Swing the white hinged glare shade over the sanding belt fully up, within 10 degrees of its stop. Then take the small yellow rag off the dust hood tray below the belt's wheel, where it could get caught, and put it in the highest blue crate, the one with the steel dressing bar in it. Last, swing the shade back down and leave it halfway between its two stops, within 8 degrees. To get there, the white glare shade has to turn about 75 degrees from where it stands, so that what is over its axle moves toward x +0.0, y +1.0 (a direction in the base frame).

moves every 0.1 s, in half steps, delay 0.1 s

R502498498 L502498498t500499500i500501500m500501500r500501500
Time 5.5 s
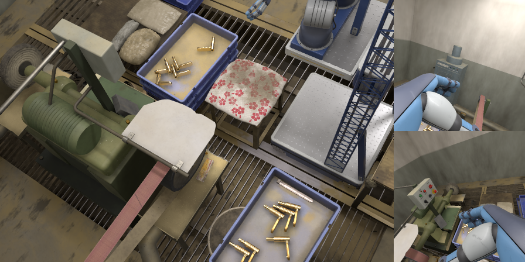C563 R536805639463545419419528552080t513490603i518589604m503590605r489590602e632758609 L508783517410538480482510598081t513510603i518411604m503411605r489410602e599777612

L500506484497502497500t500489501i500512501m500512500r500512500
L495520460490506490500i500513501
L491536441484508481500t500493501i500506501m500511500r500511500
L486550429480510476500t500495500i500503500
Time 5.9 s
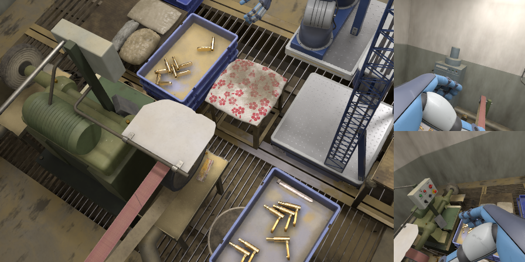C563 R536805639463545419419528552080t513490603i518589604m503590605r489590602e632758609 L507786511412542480486516598067t513501604i518422605m503421605r489420602e599774608

L484560430482514473500t500493501i500504500m500501500
L485566440483516471500t501477499i500513500m500505500
L482570449483516469500t500492500i500502500m500503500
L480574455483516471500t501480497i500510499m500507499
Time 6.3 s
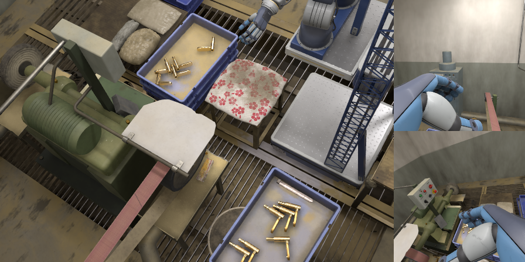C563 R536805639463545419419528552080t513490603i518589604m503590605r489590602e632757610 L503800497421558482501531595048t513488605i518430606m503425605r490424602e597764589

L481578459483516471500t499512500i500494500m500498500
L480580466483518471500
L479580472484518473500i500492500
L478578476484520473500
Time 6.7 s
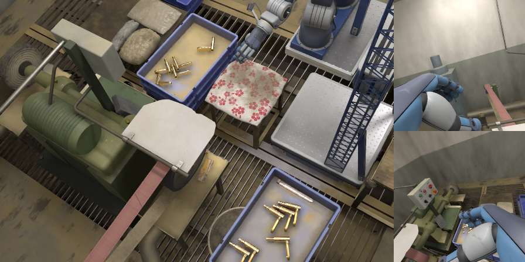C563 R536805639463545419419528552080t513490603i518589604m503590605r489590602e632758609 L498819489433573484522540589055t512493605i518426606m503425605r490424602e588758571

L477578479484520473500
L477578480484522475500
L478578484483522477500
L477578489483522477500
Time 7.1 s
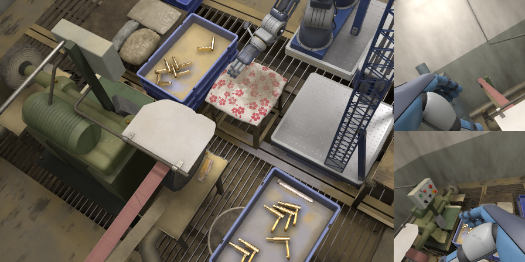C563 R536805639463545419419528552080t513490603i518589604m503590605r489590602e632758609 L493837485446583483544544578060t512497605i518424605m503425605r490424602e580757553

L476578493481524478500
L474574494479524478500
L474574495479524480500
L477574497479526480500
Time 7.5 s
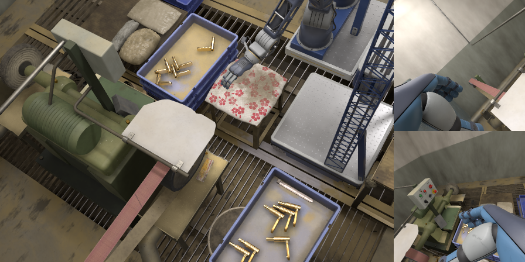C563 R536805639463545419419528552080t513490603i518589604m503590605r489590602e632758609 L488854483458588479564545562060t512497605i518424605m503425605r490424602e572761533

L475572497480526482500
L475572497480524484500
L475572499478524484500
L474570502476526485500
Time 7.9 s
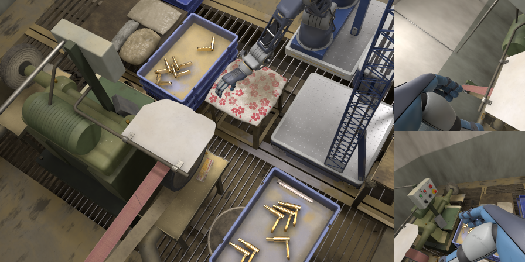C563 R536805639463545419419528552080t513490603i518589604m503590605r489590602e632758609 L482871482466590472581543540060t512497605i518424605m503425605r490424602e561769519

L474570504477526487500
L476570503477526487500e451554456
L477570505475526489500
L475568506475526491500
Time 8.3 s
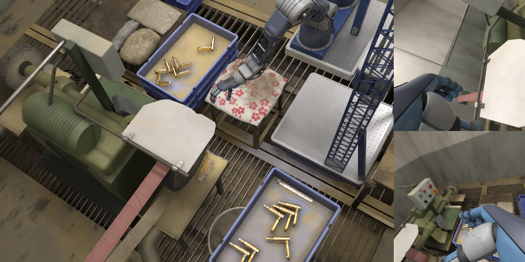C563 R536805639463545419419528552080t513490603i518589604m503590605r489590602e632758609 L476887483469587462591539515060t512497605i518424605m503425605r490424602e549780509

L475568508475526491500
L477568509475526491500
L480568511474528492500
L480568513474528494500e455564483
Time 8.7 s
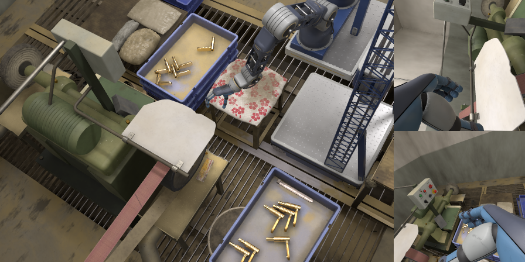C563 R536805639463545419419528552080t513490603i518589604m503590605r489590602e632758609 L470902484466581453594533489060t512497605i518424605m503425605r490424602e538793503

L481566515474526495500e456564487
L483566514474526495500e456564494
L485566516474526495500e457564499
L486566520472526496500e460566503
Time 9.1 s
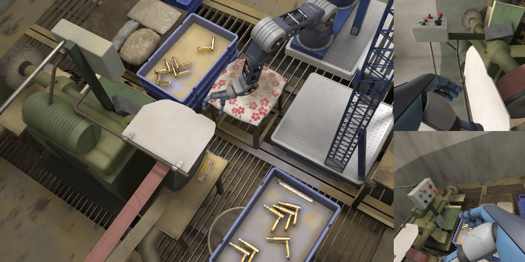C563 R536805639463545419419528552080t513490603i518589604m503590605r489590602e632757609 L465917487459572445590524464060t512497605i518424605m503425605r490424602e527807500

L488562521473528498500
L491562523475528499500
L494564526475526499500
L496566530473528500500
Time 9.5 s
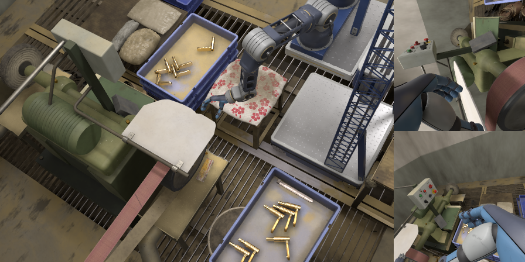C563 R536805639463545419419528552080t513490603i518589604m503590605r489590602e632758609 L462931492448562441581513442060t512497605i518424605m503425605r490424602e519822501

L498564529476528501500
L498558527478524501500
L498540519484516502500
L502516508494508499500
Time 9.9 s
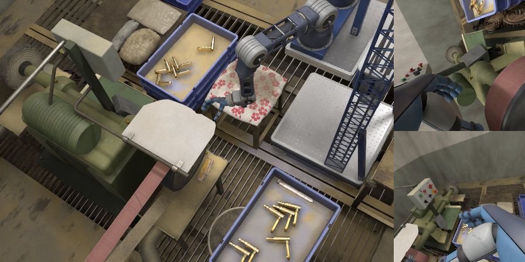C563 R536805639463545419419528552080t513490603i518589604m503590605r489590602e632758609 L461945498436551442568501427060t512497605i518424605m503425605r490424602e512837505

L502500502498502500500
hold
L502498500
L493500485
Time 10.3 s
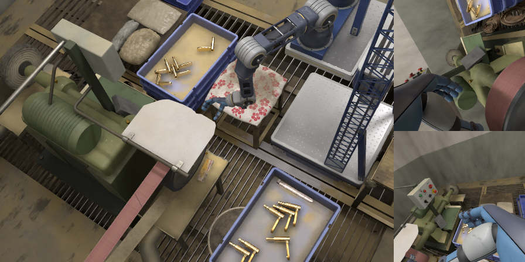C563 R536805639463545419419528552080t513490603i518589604m503590605r489590602e632758609 L461946499435550442567500425060t512497605i518424605m503425605r490424602e511839506

L480500464e509504486
L468498448e512506481
L462496439
L468480448502500498500
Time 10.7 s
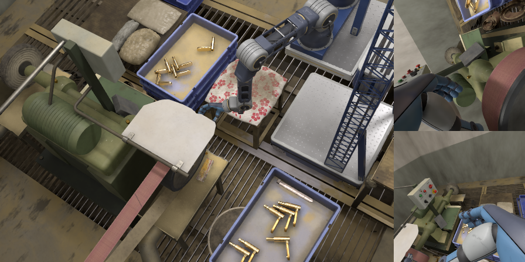C563 R536805639463545419419528552080t513490603i518589604m503590605r489590602e632757609 L455946490435550442567500425060t512497605i518424605m503425605r490424602e513840504

L482456467503500495500
L492426483505500495500
R504498499 L493396489507498494500r498502500
L493384489509496494500r496503500
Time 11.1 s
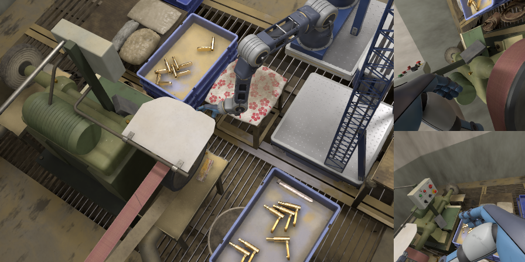C563 R536805639463545419419528552080t513490603i518589604m503590605r489590602e632758610 L452935485436553444565499424060t512497605i518424605m504424605r492421602e514833503

L493382485511496493500
L487384480510498492500r497503501e541402509
L484386473508498492500r497502501e546412506
L480388466508498492500r497502501
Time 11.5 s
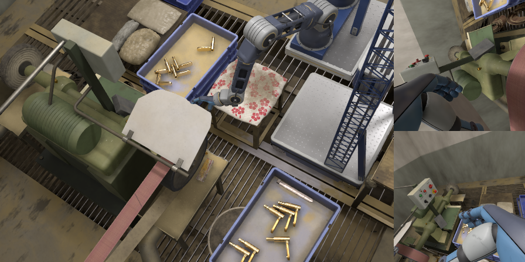C563 R536805639463545419419528552080t513490603i518589604m503590605r489590602e632758609 L450911482440560447566499425060t512497605i518424605m503424605r491424602e521810506

L475390461510498492500
L471396453510498492500r497500500
L468402448509500494500
L462408441509500494500
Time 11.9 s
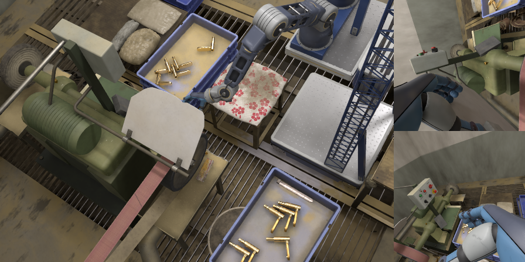C563 R536805639463545419419528552080t513490603i518589604m503590605r489590602e632757609 L443890473445567450567499425060t512497605i518424605m503424605r489426603e530797507

L459416435509500494500r498499500
L459428435509500494500r498498500
L461442437507498494500
L465454446505498495500r498499499
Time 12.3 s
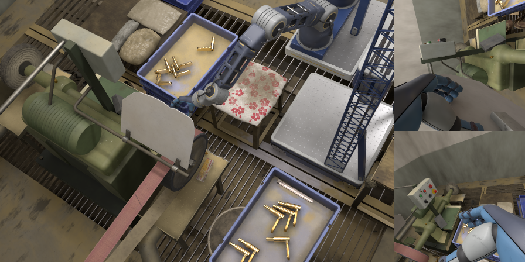C563 R536805639463545419419528552080t513490603i518589604m503590605r489590602e632757609 L435873459449573455566500425060t512497605i518424605m503424605r489424603e528798507

L474466457505498497500
L484478473t500499500i500501500m500501500r499500500
Lt500490500i500506500m500504500r500501500
L501494496t500481499i500511500m500506499
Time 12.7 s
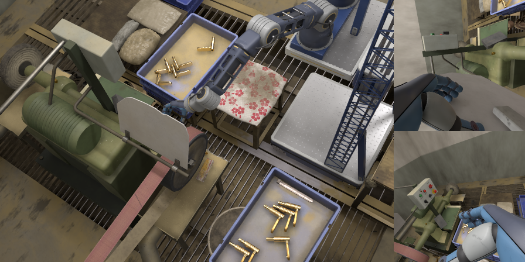C563 R536805639463545419419528552080t513490603i518589604m503590605r489590602e632757609 L429868452451576457566500425059t513497605i518425605m503425605r489423602e523807505

Lt500480498i500511499
Lt499508500i500495500m500497500r500501500
Lt499515500
hold
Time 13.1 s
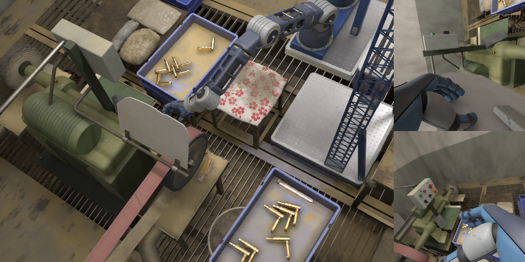C563 R536805639463545419419528552080t513490603i518589604m503590605r489590602e632757609 L429868451451575456566500425044t513486605i518431605m503428605r490423602e523807505

Lt500508499
L502498500t499506499i500498500m500498500r499500501
L513506511502498500500t499507500i500498500m500497500r499499501
L531520528t498506500i500498500m500498500r498499500
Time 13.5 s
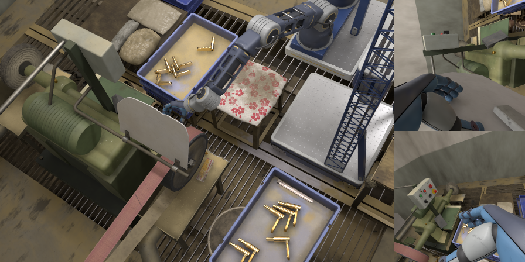C563 R536805639463545419419528552080t513490603i518589604m503590605r489590602e632757609 L430868452451575456567500426060t513497604i518424606m503424605r490423602e523807505

L547536545503496497500t499502500r499499500
L560550556505492497500t500498500r500499500
L563560560505492497500
L562568556505494497500r501500500
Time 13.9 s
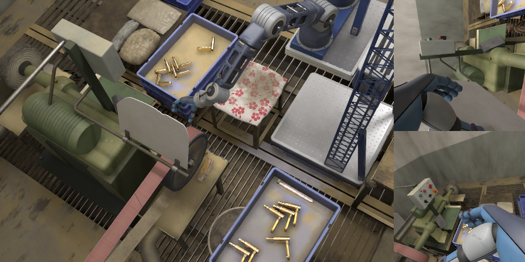C563 R536805639463545419419528552080t513490603i518589604m503590605r489590602e632757609 L440877462454577456570501429065t512500604i518423606m503423605r489422603e528798508

L558576551505494497500
L553580546505492497500
L548588539505492497500e501520477
L543594529505492497500
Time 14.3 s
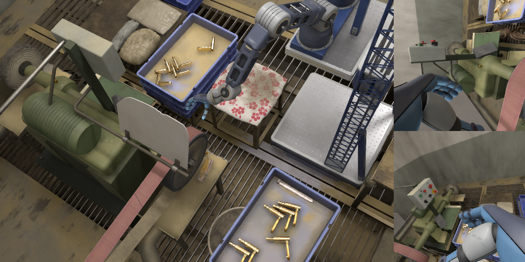C563 R536805639463545419419528552080t513490603i518589604m503590605r489590602e632757609 L452895473458580457574502433064t513499604i518423606m503423605r490422602e532795507

L540596524505492497500
L535598521505494497500
L531600518503494497500
L528600514503494497500
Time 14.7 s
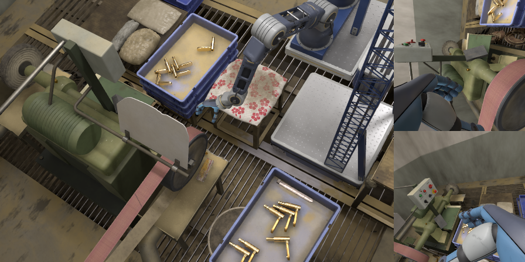C563 R536805639463545419419528552080t513490603i518589604m503590605r489590602e632757609 L460917478463583458578503437064t513499604i518423606m503423605r490422602e528804502

L519584510504496499500
L509560504
L506534501
L504512501
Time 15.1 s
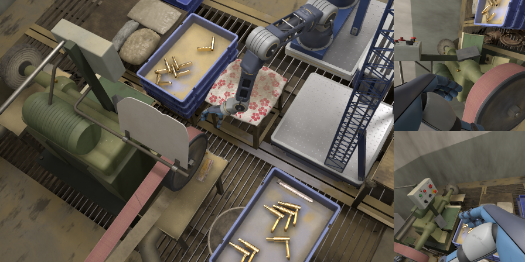C563 R536805639463545419419528552080t513490603i518589604m503590605r489590602e632757609 L463934480465584459579504439064t513499604i518423606m503423605r490422602e522817499

hold
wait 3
L502496500
L502494500
hold
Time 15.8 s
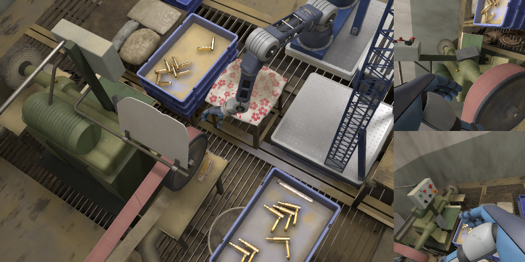C563 R536805639463545419419528552080t513490603i518589604m503590605r489590602e632757609 L463934480464584459579504439064t513499604i518423606m503423605r490422602e522819499

hold
hold
R504500499 L504500499
R504506499e500508500 L504506499e503508497
R502512500e500516500 L502512498e503516497
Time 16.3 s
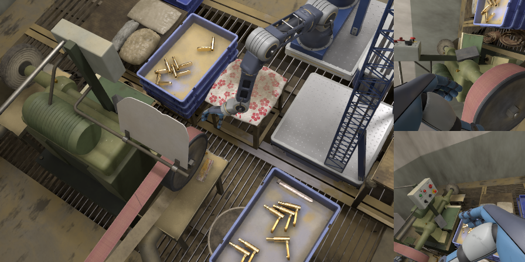C563 R536805639463545419419528552080t513490603i518589604m503590605r489590602e632757609 L464934480464584459579504439064t513499604i518423606m503423605r490422602e522819499

R502518500e500522500 L502518500e500520500
R504524499e500528500 L502524500e500526500
R504532499e500534500 L502532500e500534500
R504538499e500538500 L502536500e500538500
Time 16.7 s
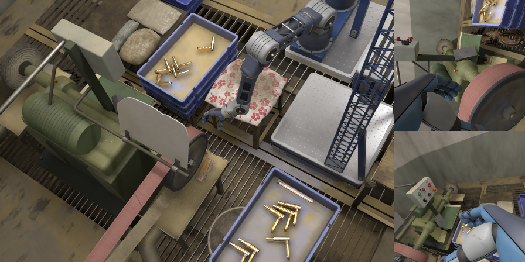C563 R536810639463545419419528552080t513490603i518589604m503590605r489590602e632762609 L464940480465584459579504439064t513499604i518423606m503423605r490422602e522823499

R502542500e498540500 L502542500e498542500
R502548502e497540503 L502548500e498548498
R504546501e498540502 L502544500e498546498
R504540499e500540500 L502540500e500542500
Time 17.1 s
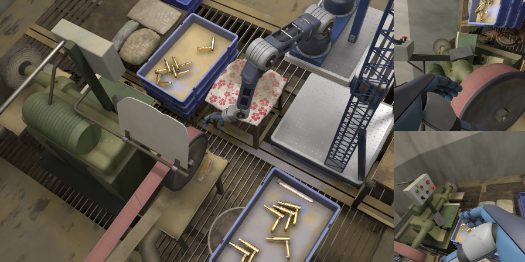C563 R536821639463545419419528552080t513490603i518589604m503590605r489590602e632771610 L464950480465584459579504439064t513499604i518423606m503423605r490422602e522833498

R502538500e500540500 L502538500e500540500
R502536500e500540500 L502536500e500538500
R504536499e502540500 L502536500e500538500
R504538499e502540500 L502538502e500540500
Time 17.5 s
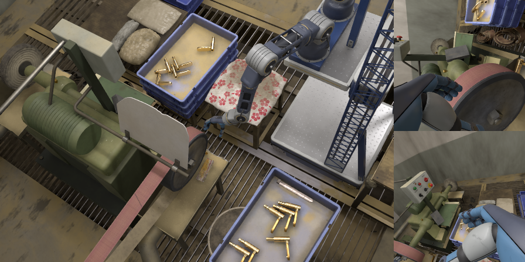C563 R536829639463545419419528552080t513490603i518589604m503590605r489590602e632779610 L464959480464584459579504439064t513499604i518423606m503423605r490422602e522842498

R502538500e500540500 L502538502e500540500
R502538500e500540500 L502538500e500540500
R504538499e500540498 L502536498e500540500
R504540499e500540500 L502538500e500540500
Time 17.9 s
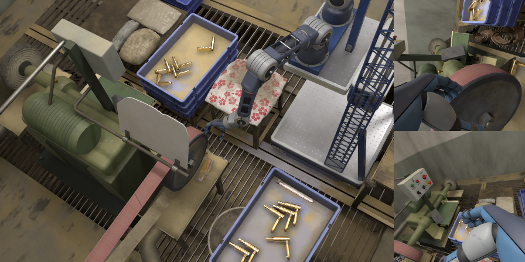C563 R536838639463545419419528552080t513490603i518589604m503590605r489590602e632788610 L464968480465584459579504439064t513499604i518423606m503423605r490422602e522851498

R502538500e500540500 L500538500e500540500
R502538500e500540500 L500538500e500540500
R504536499e502540500 L502536500e500538500
R504536499e502540500 L502536500e500538500
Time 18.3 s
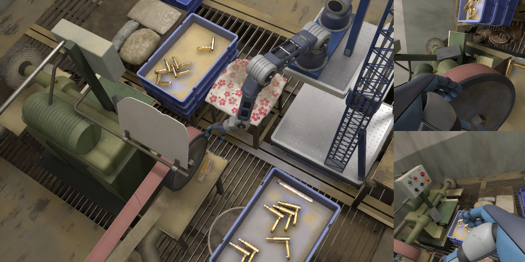C563 R536847639463545419419528552080t513490603i518589604m503590605r489590602e632797610 L463977480465584459579504439064t513499604i518423606m503423605r490422602e522860498

R502540500e500540500 L502540500e500542500
R502540500e498540500 L502540500e500542500
R502538500e500540500 L502538500e500540500
R504536499e500540500 L502536500e500538500
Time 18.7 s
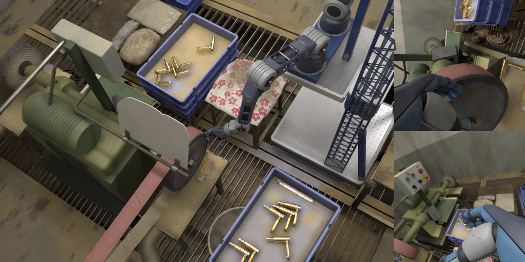C563 R536856639463545419419528552080t513490603i518589604m503590605r489590602e632806610 L464986480464584459579504439064t513499604i518423606m503423605r490422602e522869498

R504536499e500540500 L502536500e500538500
R502536500e500540500 L502534500e500538500
R502540500e500540500 L502538500e500540500
R502540500e500540500 L502538500e500540500
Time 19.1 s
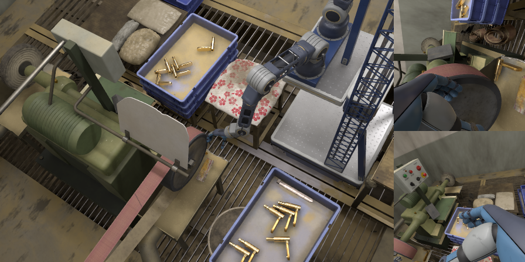C563 R536865639463545419419528552080t513490603i518589604m503590605r489590602e632815610 L464994480464584459579504439064t513499604i518423606m503423605r490422602e522878498

R504540499e500540500 L500540500e500542500
R504538499e500540500 L500538500e500540500
R502538500e500540500 L502538502e500540500
R502538500e500540500 L502538500e500540500
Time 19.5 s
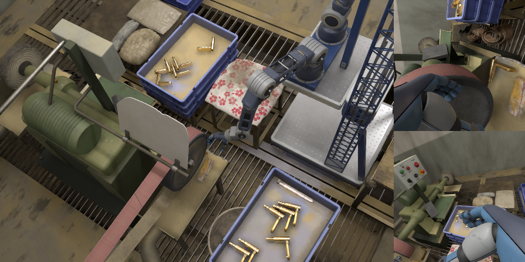C563 R536874639463545419419528552080t513490603i518589604m503590605r489590602e632824610 L463999480465584459579504439064t513499604i518423606m503423605r490422602e522887498

R502538502e500540500 L502538500e500540500
R502538500e500540500 L502536500e500538500
R502536500e500540500 L502536500e500538500
R504536499e500540500 L500536500e500540500
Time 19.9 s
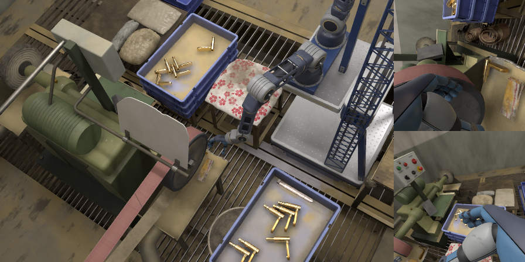C563 R536883639463545419419528552080t513490603i518589604m503590605r489590602e632833610 L464999480464584459579504439064t513499604i518423606m503423605r490422602e522895498

R504538499e500540500 L500538500e500540500
R502538500e500540500 L502538500e500540500
R502540500e500540500 L502540500e500540500
R502538500e500540500 L502538500e500540500
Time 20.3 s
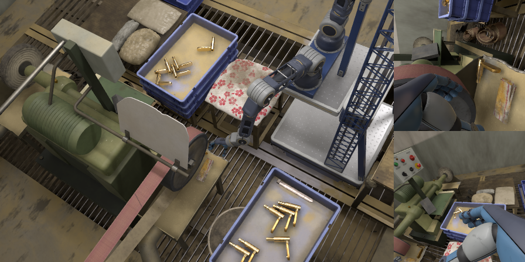C563 R536891639463545419419528552080t513490603i518589604m503590605r489590602e632842610 L464999480465584459579504439064t513499604i518423606m503423605r490422602e522904498

R502536500e500540500 L502536500e500538500
R502532500e502540498 L502530500e502534502
R504526499e503540497 L500526500e502528502
R504520501e502530500 L500520500e502522502
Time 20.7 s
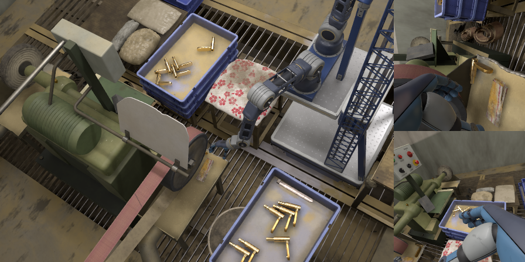C563 R536899639463545419419528552080t513490603i518589604m503590605r489590602e632851610 L464999480464584459579504439064t513499604i518423606m503423605r490422602e522913499

R502514502e500516500 L502512500e500514500
Re498506500 L502504500e500508500
hold
L500500500
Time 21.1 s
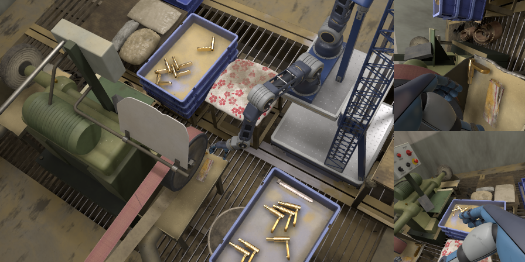C563 R536902639463545419419528552080t513490603i518589604m503590605r489590602e632855609 L464999480464584459579504439064t513499604i518423606m503423605r490422602e522916499

hold
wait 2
L491520504500494500500
L477544509500486500500
L466568514500480502500
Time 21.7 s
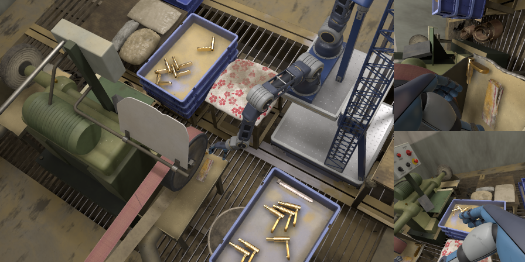C563 R536902639463545419419528552080t513490603i518589604m503590605r489590602e632855609 L462999481466584458581504442064t513499604i518423606m503423605r490422602e521918499

L456580512500478502500
L449578503500482500500
L447566493500488500500
L451554482
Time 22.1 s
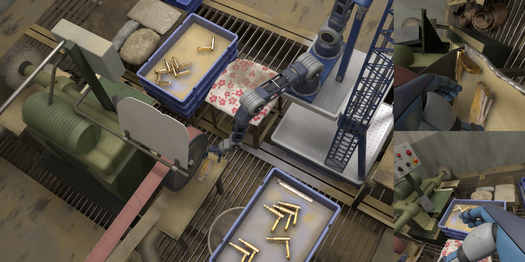C563 R536902639463545419419528552080t513490603i518589604m503590605r489590602e632855609 L452999481472584453589504454064t513499604i518423606m503423605r490422602e513934504

L458544477t500495500i500504500m500505500r500504500
L470534474
L481526478t500495500m500505500r500504500
L491512486t500495500i500504500m500505500r500504500
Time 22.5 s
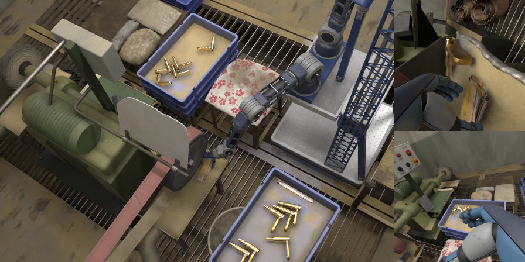C563 R536902639463545419419528552080t513490603i518589604m503590605r489590602e632855609 L444999477473584453589504455056t513495604i518426606m503427605r490425602e512949504

L499502494t500495500i500504500m500505500r500504500
Lt500495500i500504500m500505500r500504500
Lt500496500i500504500m500505500r500505500
Lt500496500i500504500m500505500r500505500
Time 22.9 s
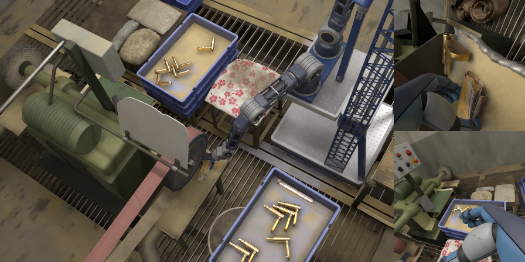C563 R536902639463545419419528552080t513490603i518589604m503590605r489590602e632855609 L443999475473584453589504455046t513490604i518430606m503432605r490430602e513952503

Lt500496500i500504500m500505500r500505500
Lt500496500i500505500m500505500r500505500
Lt500496500i500505500m500505500r500505500
Lt500496500i500505500m500505500r500505500
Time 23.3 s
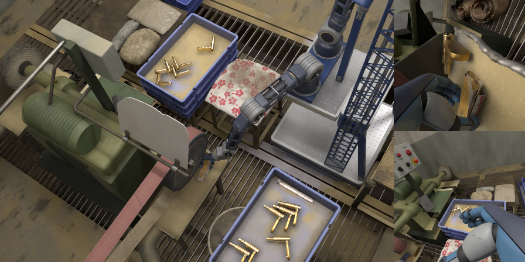C563 R536902639463545419419528552080t513490603i518589604m503590605r489590602e632855609 L443999475472584453589504455037t513486604i517434606m504438605r490436603e513952503

Lt500496500i500506500m500505500r500506500
Lt500501500i500506500m500505500r500506500
Li500506500m500505500r500506500
Li500507500m500505500r500506500
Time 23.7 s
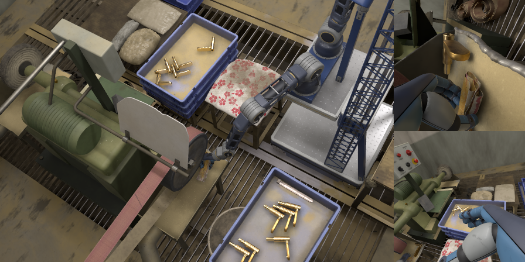C563 R536902639463545419419528552080t513490603i518589604m503590605r489590602e632855609 L443999475472584453589504455030t513484605i517440606m504444605r490443603e513952503

Li500507500m500505500r500506500
Li501508499m500505500r500506500
Li501508499m500505500r500506500
Li500508499m500505500r500506500
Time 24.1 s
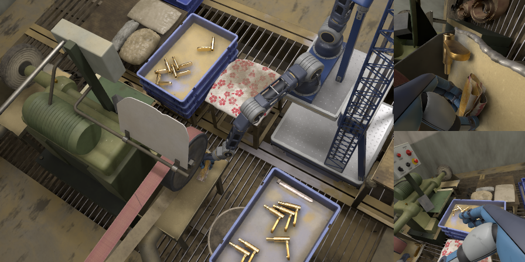C563 R536902639463545419419528552080t513490603i518589604m503590605r489590602e632855609 L443999475472584453589504455025t512486605i517447606m504450605r490450603e513952503

Lm500506500r500506499
Li500506500m500506500r500506499
Li500506500m500506500r500506500
Li500506500m500506500
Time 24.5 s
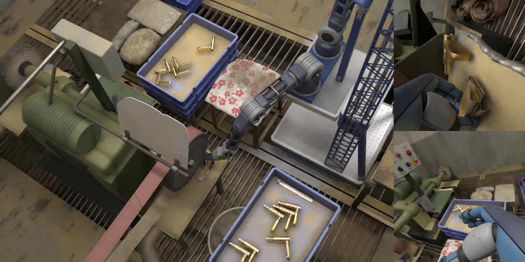C563 R536902639463545419419528552080t513490603i518589604m503590605r489590602e632855609 L443999475472584453589504455019t512486605i517453606m504456606r490457602e513952503

L504498501i500507498m500506499r500504500
L518486508i500508498
L534466513t501479496i499510496m500505497
L545446510t503468491i498514494m501507496
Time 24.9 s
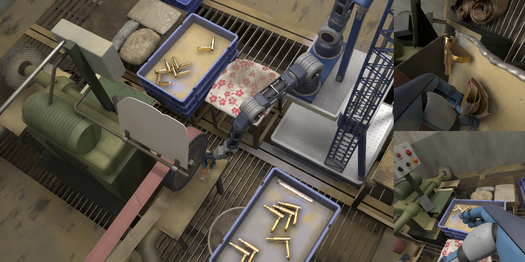C563 R536902639463545419419528552080t513490603i518589604m503590605r489590602e632855609 L445999477473584453589504455013t513486605i518460605m503462605r490461602e513950503

L552432505t502472492i499511495
L559420497t502476492i499512494m501506497e521410485
L560416493t502471489i497516492m502508496e529406485
L554424492t503467486i498518490m501509495e530418489
